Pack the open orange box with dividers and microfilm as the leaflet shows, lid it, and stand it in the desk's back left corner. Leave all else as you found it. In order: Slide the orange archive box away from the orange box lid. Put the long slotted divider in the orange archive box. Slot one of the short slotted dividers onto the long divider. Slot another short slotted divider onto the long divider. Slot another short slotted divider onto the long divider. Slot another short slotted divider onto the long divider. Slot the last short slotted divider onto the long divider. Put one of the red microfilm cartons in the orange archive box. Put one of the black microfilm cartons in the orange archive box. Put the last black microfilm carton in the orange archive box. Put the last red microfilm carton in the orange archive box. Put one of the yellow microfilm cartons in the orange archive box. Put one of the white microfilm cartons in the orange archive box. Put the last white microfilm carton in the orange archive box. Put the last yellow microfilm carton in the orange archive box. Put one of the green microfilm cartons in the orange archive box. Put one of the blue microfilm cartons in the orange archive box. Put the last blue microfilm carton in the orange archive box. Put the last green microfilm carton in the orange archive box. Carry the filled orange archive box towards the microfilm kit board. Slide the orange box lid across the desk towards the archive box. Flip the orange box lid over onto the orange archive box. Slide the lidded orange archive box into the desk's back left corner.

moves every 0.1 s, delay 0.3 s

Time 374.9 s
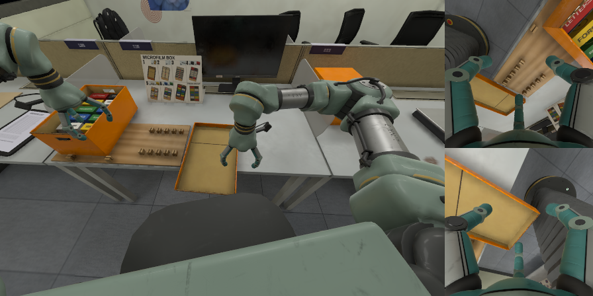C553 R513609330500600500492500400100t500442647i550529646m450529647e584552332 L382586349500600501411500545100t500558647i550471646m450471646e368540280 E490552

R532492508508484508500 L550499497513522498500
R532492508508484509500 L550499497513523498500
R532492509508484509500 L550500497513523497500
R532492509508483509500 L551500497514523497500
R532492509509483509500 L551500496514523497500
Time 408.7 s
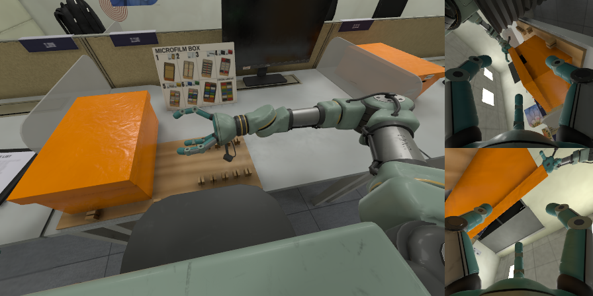C552 R469575325402509483498407464100t500442647i551529647m450529647e596557326 L373582258588518544484598493100t500558647i551471647m450471647e365546182 E490552

B489455502
B487445503
R502499500 B486439503
B485435504
B484433504
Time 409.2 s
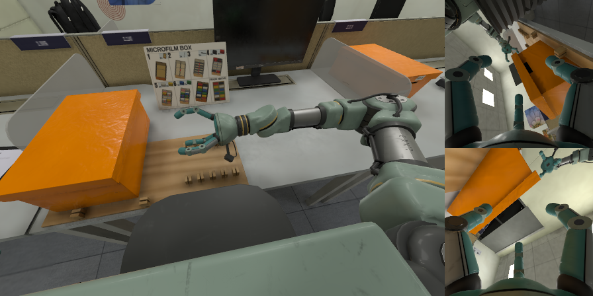C552 R470575324402509483498407464100t500442647i551529647m450529647e595558326 L374582258588518544484598493100t500558647i551471647m450471647e363545182 E490552

B485434504
B486437503
B487443503
B488452502
B491462502
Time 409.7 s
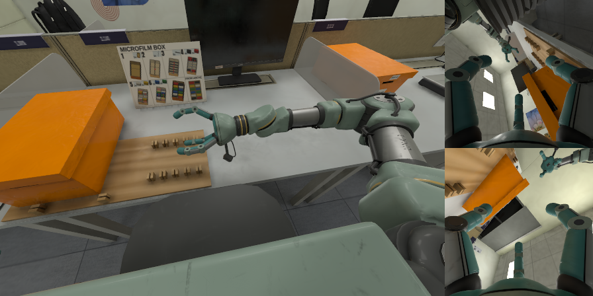C552 R469575325402509483498407464100t500442647i551529647m450529647e593558326 L373582258588518545483598493100t500558647i551471647m450471647e361546183 E490552

B494474501
B497487501
hold
hold
hold
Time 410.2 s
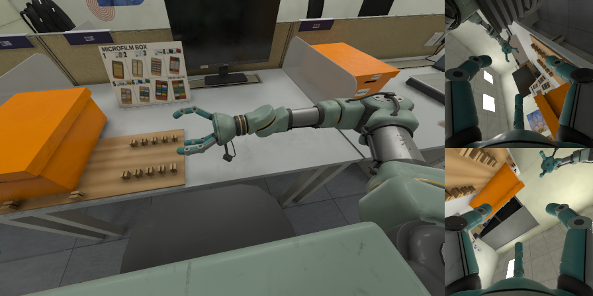C552 R469575325402508483498407464100t500442647i551529647m450529647e594557327 L372581258588518545483598493100t500558647i551471647m450471647e362546183 E490552

hold
hold
hold
hold
hold
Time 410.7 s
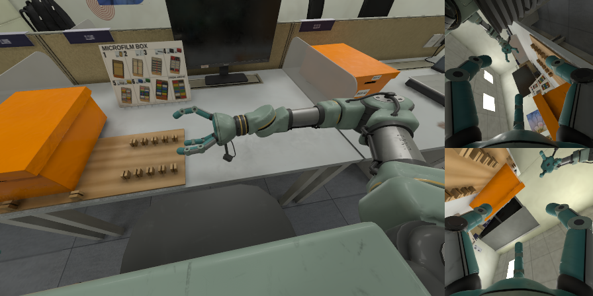C552 R469575325402509483498407464100t500442647i551529647m450529647e596557326 L373582258588518544484598493100t500558647i551471647m450471647e365546182 E490552

hold
L501498500
L501497502502499501500
L500495505504497502500
L499494509507496502500
L497492513509494503500e501500499
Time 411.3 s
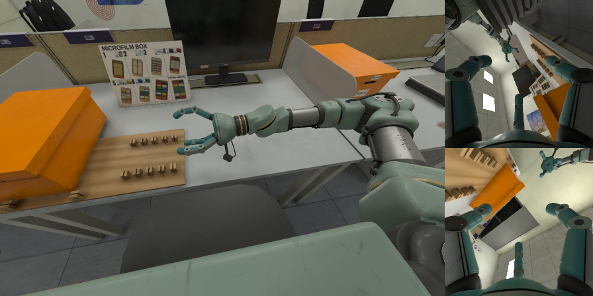C552 R469575325402509483498407464100t500442647i551529647m450529647e596557326 L373582258588518544484598493100t500558647i551471647m450471647e365546182 E490552

L496490517511493504500e501500499
L494487520513490505500e500498500
L492484523514488505500e502499497
L490481526516486505500e502499497
L487477529517484505500e502500497
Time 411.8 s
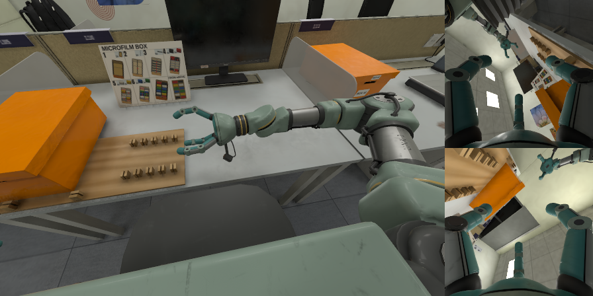C552 R469575325402509483498407464100t500442647i551529647m450529647e596558326 L372580262585516550481598500100t500558647i551471647m450471647e365546182 E490552

L483474531518481506500e502500497
L479471532518479506500e504500494
L475468533518476505500e505500493
L471465532517474504500e504501494
Re499501500 L467463530516472503500e504500494
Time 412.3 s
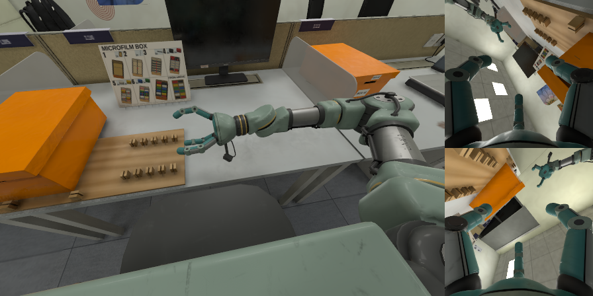C552 R469575325402509483498407464100t500442647i551529647m450529647e596557326 L367573272573510567473595516100t500558647i551471647m450471647e366546180 E490552

L462463527514470501500e505500494
Re499501501 L458464523512469500500e505500493
L455466519510467498500e505501493
L452469515507467496500e506501492
L451473510505467494500e506502492
